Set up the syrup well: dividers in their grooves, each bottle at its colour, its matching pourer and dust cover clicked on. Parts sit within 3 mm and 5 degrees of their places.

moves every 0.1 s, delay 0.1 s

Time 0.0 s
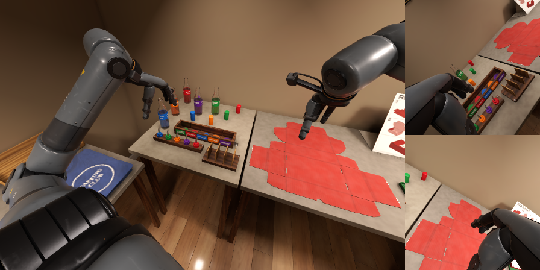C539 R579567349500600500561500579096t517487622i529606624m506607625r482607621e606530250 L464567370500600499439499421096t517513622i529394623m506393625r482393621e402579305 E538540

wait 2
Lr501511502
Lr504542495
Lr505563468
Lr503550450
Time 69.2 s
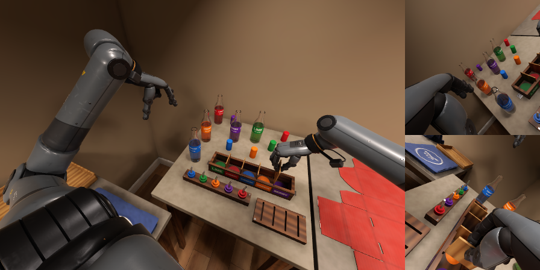C539 R575618348498600499409498541000t516539623i524554625m506554624r486542557e604555255 L464567370500600499439499421096t517513622i529394623m506393625r487460567e402579304 E538540

R501503500
R500503499
R499503499
R499505500
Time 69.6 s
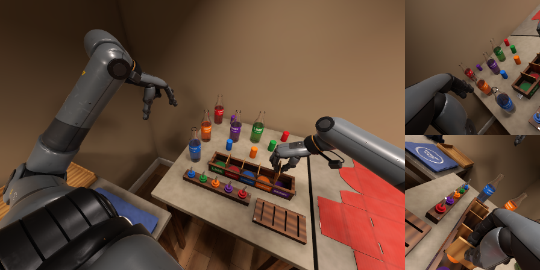C539 R575619348498600499409498541000t516539623i524554625m506554624r486542557e604556255 L464567370500600499439499421096t517513622i529394623m506393625r487460567e402580305 E538540

R500506500
hold
hold
R500500500
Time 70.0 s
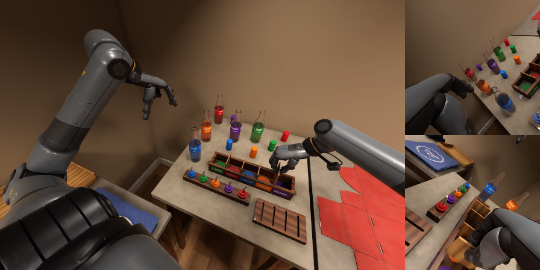C539 R574621348498600499409498541000t516539623i524554625m506554624r486542557e603557256 L464567370500600499439499421096t517513622i529394623m506393625r487460567e402580305 E538540

hold
R500501500
R500506500
R500511499
R500513499
R501514500
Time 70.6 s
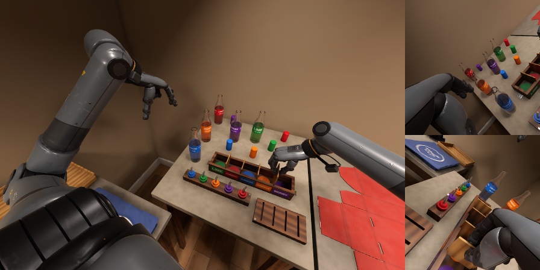C539 R574625348498600499409498541000t516539623i524554625m506554624r486542557e603559256 L464567370500600499439499421096t517513622i529394623m506393625r487460567e402580305 E538540

R500514500e497503503
R500511500t504521492i499488495m500491495
R500505500t501507498i500496499m500497499
Rt500499500i500501500m500501500
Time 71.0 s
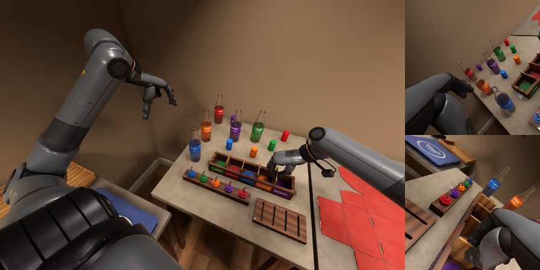C539 R575629348498600499409498541000t516539623i524554625m506554624r486542557e602560257 L464567370500600499439499421096t517513622i529394623m506393625r487460567e402579305 E538540

Rt500499500i500501500m500501500
Rt500499500i500502500m500502500
Rt500499500i500502500m500502500
Rt500495500i501506500m500505500r500499502
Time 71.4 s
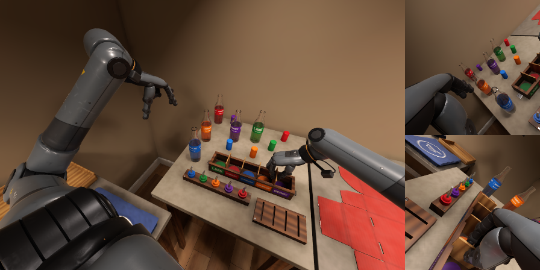C539 R575630348498600499409498541003t516537624i524556625m506556625r486542557e602560257 L464567370500600499439499421096t517513622i529394623m506393625r487460567e402579305 E538540

Rt500493500i501507500m500506500r500499505
Rt500495500r500498506
Rr500499506
Rm500501500r500499505
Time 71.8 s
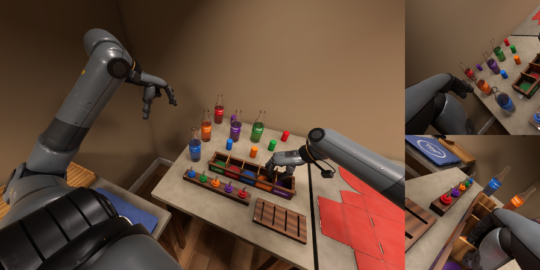C539 R575630348498600499409498541016t516531624i525563625m506562625r487540562e602560257 L464567370500600499439499421096t517513622i529394623m506393625r487460567e402579305 E538540

Rt501500500
Rr500500502
hold
hold
R500492500 L504497502t500495502i499505501m500506500
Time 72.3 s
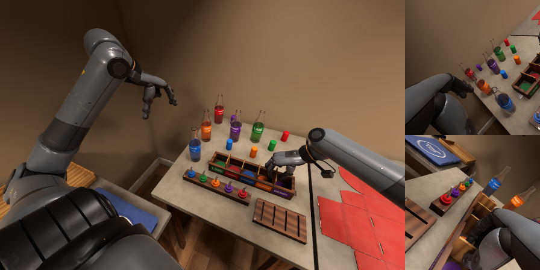C539 R575630348498600499409498541016t517531624i525563625m506563625r487540567e602560257 L464567370500600499439499421096t517513622i529394623m506393625r487460567e402579305 E538540

R500482500 L509496505t500489502i499511501m500511500
R502476498500502500500 L517503509501500499500t500489502i499512501m500512500
R504472495500504500500 L524513513t500489500i499512500m500512500
R510468488501507500500 L530521516502500499500t500490500i500504500m500505500
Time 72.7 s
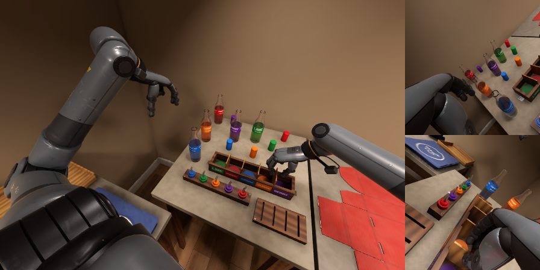C539 R575622348498600499410499543016t517531624i525564625m506563625r487540567e605556254 L469568373501600500439500421080t517502624i528406625m506405625r487460567e403576308 E538540

R515467480501510501500e525477468 L533526517503500499500t500496500i500504500m500505500
R519466474501511501500e525475464 L534529517503500498500i500499500m500501500
R521466471501512501500e522477460 L532531516t500491500i500505500m500505500r500500499
R522467470500512501500e518479457 L527532514502500498500t500500499i500501500m500502500
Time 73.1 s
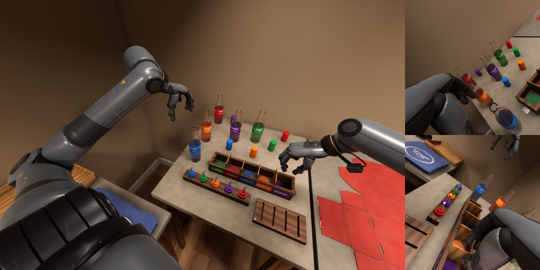C539 R582607339497600502417497556017t517531624i525564625m506563625r487540567e616546237 L483580381502600502439503421069t517496624i527411625m506411625r487460567e405575312 E538540

R522468470500512501500e514480457 L521531512t500495500i500503500m500504500
R523468470500512501500e510479458 L512526507502499499500t500502500i500500499m500501500
R523470470501512501500 L504519502t500501500i500500499m500499500r500500501
R520474472501510501500 L500511499i500499500m500499500
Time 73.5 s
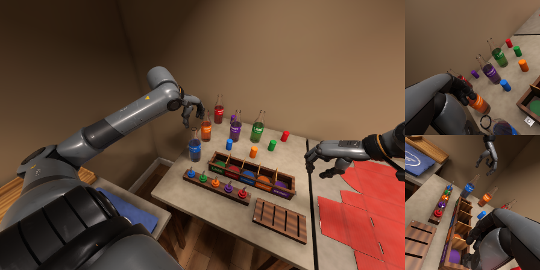C539 R592592325497600504430495571017t517531624i525564625m506563625r487540567e621536218 L491592385503600505440505420062t517492624i527414624m506414625r487460566e406576312 E538540

R517481476500508500500
R513492484499506500500
R507501492500504501500
R503503497
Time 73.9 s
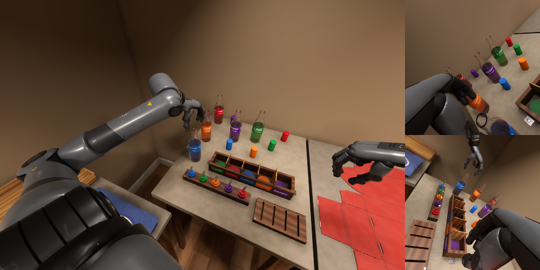C539 R599586317497600505438494578017t517531624i525564625m506563625r487540567e622534209 L491593385503600505440506420064t517493624i527413625m506413625r487460567e406577313 E538540

hold
hold
hold
L500508499
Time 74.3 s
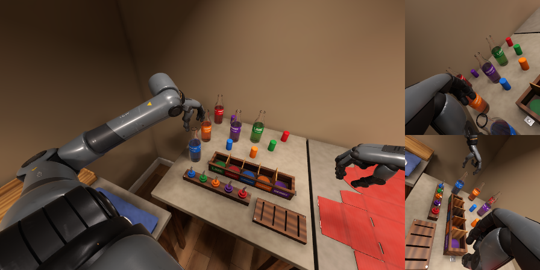C539 R600586316496600505439493579017t517531624i525564625m506563625r487540567e622534208 L491594385503600505440506420064t517493624i527413625m506413625r487460567e406577312 E538540

L501517499
L501527499
L501535499
L500537499500501500500
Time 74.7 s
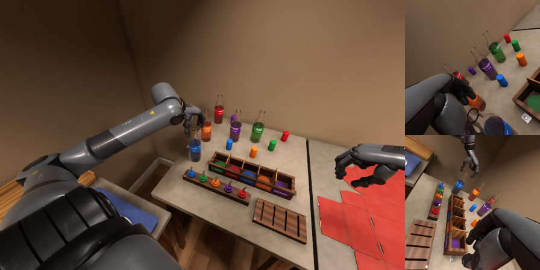C539 R599586316496600505439493579017t517531624i525564625m506563625r487540567e622534208 L491605384503600505440506420064t517493624i527413625m506413625r487460567e406581309 E538540

L500536499
L500528500
L500518500
L500508500
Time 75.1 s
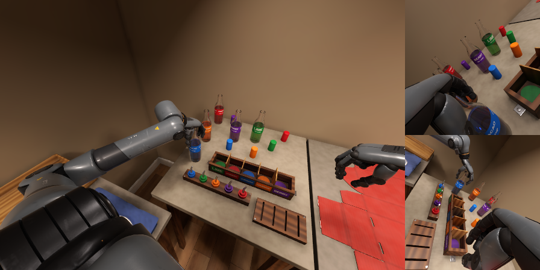C539 R599586316496600505439494579017t517531624i525564625m506563625r487540567e622534208 L491617384503600505439506421064t517493624i527413625m506413625r487460567e406585306 E538540

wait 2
Lt500498500i500503500m500503500
L500500500t500495500i499505500m500505500
Li500505500m500505500
Lt500496500i500505500m500505500
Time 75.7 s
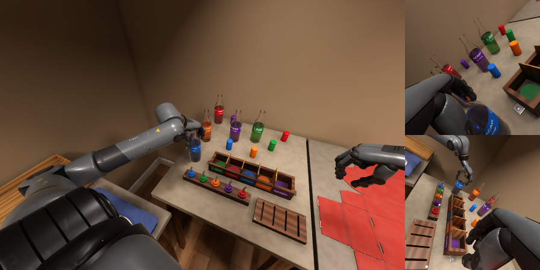C539 R599586316496600505439493579017t517531624i525564625m506563625r487540567e622534208 L491618384503600505439506421059t517491624i527415625m506416625r487460567e406585306 E538540

Lt500496500i500505500m500505500
Lt500496500i500505500m500505500
Lt500501500i500505500m500500499
Lt500491499m500505499r500500499
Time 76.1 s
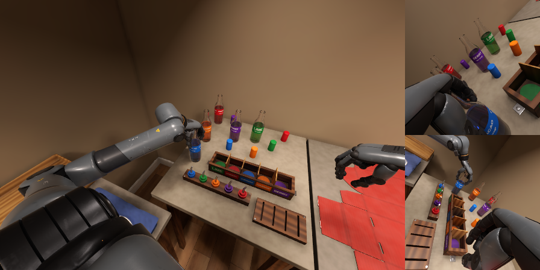C539 R599586316496600505439493579017t517531624i525564625m506563625r487540567e621534208 L491618384503600505439506421051t517488624i526421625m506420625r487460567e406585306 E538540

Lt501479497i499508499m500510498r500500497
Lt502470494i499513498m500514497
Lr500500497
Lt503470493i499516497m500516496r500500497
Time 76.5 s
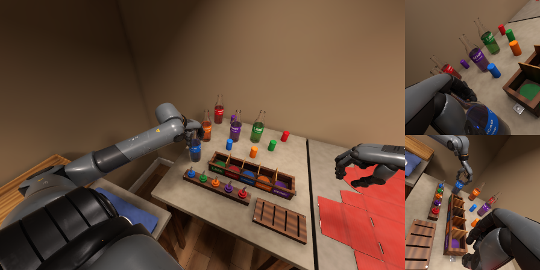C539 R599586316496600505439493579017t517531624i525564625m506563625r487540567e622534208 L491618384503600505439506421048t517486623i526422625m506421624r487460564e406586306 E538540

Lr500500497
Lr500500497
hold
L499498500r500500497
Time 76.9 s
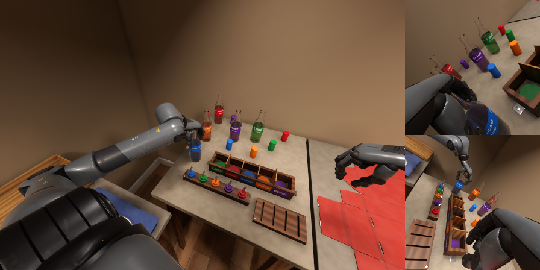C539 R599586316496600505439493579017t517531624i525564625m506563625r487540567e621534208 L491618384503600505439506421047t517485623i526422625m506421624r487460561e406586306 E538540

L499492499
L501483499
L505472498r500499499
L509463495
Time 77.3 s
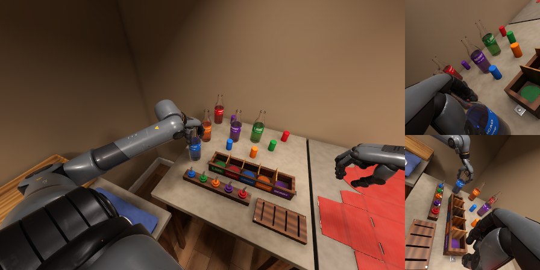C539 R600586316496600505439494579017t517531624i525564625m506563625r487540567e622534207 L492613384503600504439506421047t517485624i526422625m506421625r487460558e406584306 E538540

L518461491
L527464487r500499499
L535470484
L541476482
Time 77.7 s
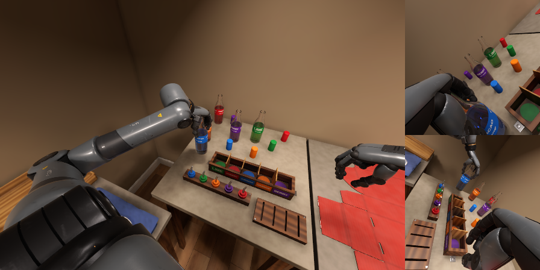C539 R599586316496600505439494579017t517531624i525564625m506563625r487540567e622534208 L503597379503600505439506421047t517485624i526422625m506421625r487458557e411579316 E538540

L544481480
L545486479
L545489479500500499500
L546491479
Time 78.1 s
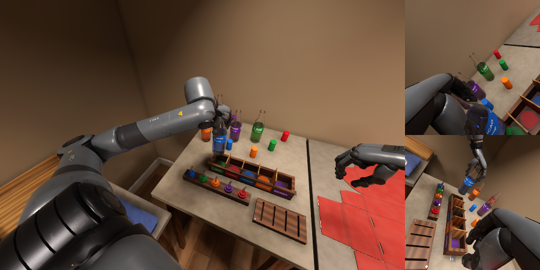C539 R599586316496600505439494579017t517531624i525564625m506563625r487540567e621534208 L523591370503600505439505421047t517485624i526422625m506421625r487458557e423576328 E538540

L546492479
L545493479
L542495480
L537498483500500500500
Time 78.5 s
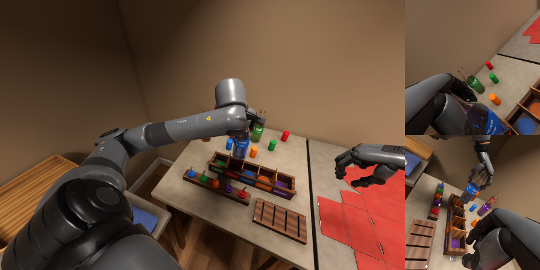C539 R599587316496600505439494579017t517531624i525564625m506563625r487540567e621534207 L543589362503600505439506421047t517485624i526422625m506421625r487458557e442578336 E538540

L527502487
L517506491
L508510495
L502511498
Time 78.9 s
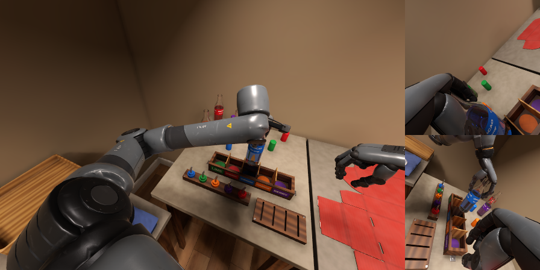C539 R599587316496600505439494579017t517531624i525564625m506563625r487540567e621534208 L552592358503600505439505421047t517485624i526422625m506421625r487458557e450580337 E538540

L499507500
hold
hold
hold
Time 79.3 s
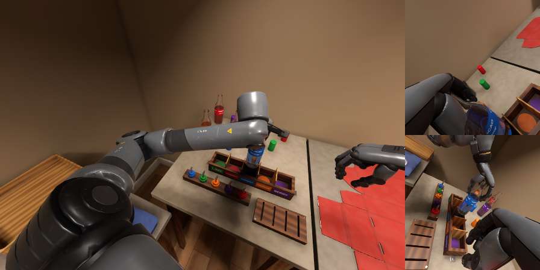C539 R599587316496600505439494579017t517531624i525564625m506563625r487540567e621534207 L552595358503600505439505421047t517485624i526422625m506421625r487458557e450581337 E538540

L500498499
hold
hold
hold
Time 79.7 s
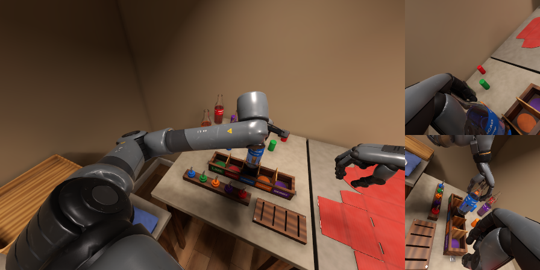C539 R599587316496600505439494579017t517531624i525564625m506563625r487540567e621534207 L552595358503600505439506421047t517485624i526422625m506421625r487458557e450581337 E538540

L500497499
L500497498
hold
hold
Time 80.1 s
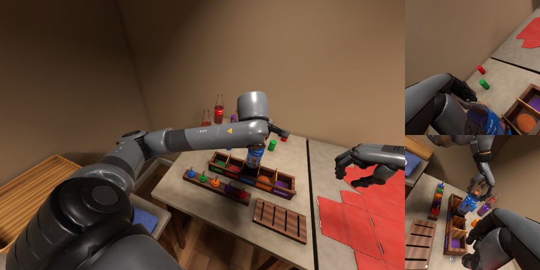C539 R599587316496600505439494579017t517531624i525564625m506563625r487540567e621534208 L552595357503600505439506421047t517485624i526422625m506421625r487458557e450581337 E538540

hold
L500505499
L500514499500500501500
L500522500
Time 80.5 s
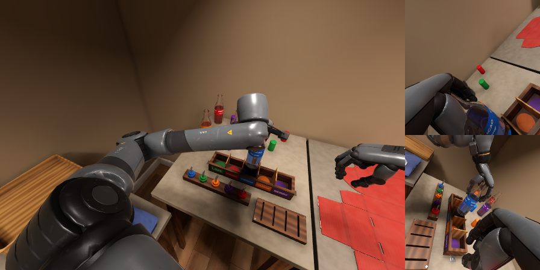C539 R599587316496600505439493579017t517531624i525564625m506563625r487540567e621534208 L552597357503600505439505421047t517485624i526422625m506421625r487458557e450581337 E538540

L500527500
L500528500
L500527499
L499520499
